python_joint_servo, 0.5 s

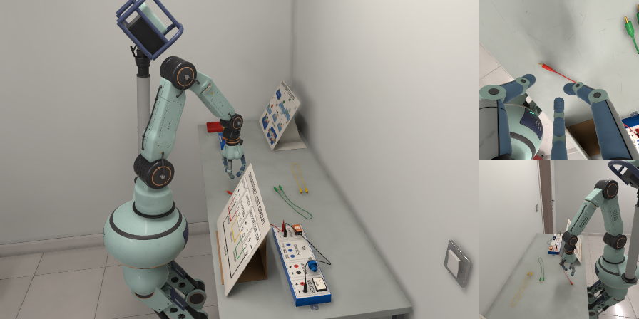R joints -31 9 129 -7 37 96, 295 182 116, 0 -1 -100, 52 -86 1, 40, tips 0 -50 146, 15 8 147, -15 8 147. Torso joints 279. Base. Camera 150 -1453 1054, 9 88 -47, 99 -13 -4
arm.servo_j([-0.545, 0.158, 2.245, -0.130, 0.639, 1.673])
arm.gripper.move(0.040)
arm.move_thumb(0.000, -0.050, 0.146)
arm.move_index(0.015, 0.008, 0.147)
arm.move_middle(-0.015, 0.008, 0.147)
torso.move(0.279)
base.move(0.000, 0.000, 0.000)

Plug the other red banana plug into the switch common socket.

arm.servo_j([-0.555, 0.294, 2.310, -0.172, 0.428, 1.704])
arm.move_index(0.014, 0.009, 0.147)
